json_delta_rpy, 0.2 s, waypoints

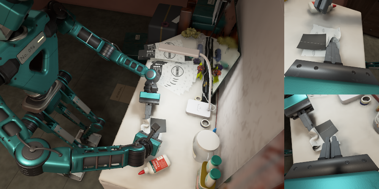R 606 -77 817, 15 75 -65, 98 -20 0, 6. L 546 18 772, 12 -86 -49, -99 -14 0, 0. Camera 668 -468 1588, -18 59 -78, 96 29 0

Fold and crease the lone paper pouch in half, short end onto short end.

{"right": {"position": {"x": 4.3, "y": 14.6, "z": -22.0}, "rotation": {"roll": 0.0, "pitch": 0.0, "yaw": 2.5}, "grip": 0.19}, "left": {"position": {"x": -1.3, "y": 0.7, "z": -7.6}, "rotation": {"roll": 1.0, "pitch": 0.6, "yaw": -0.2}}}
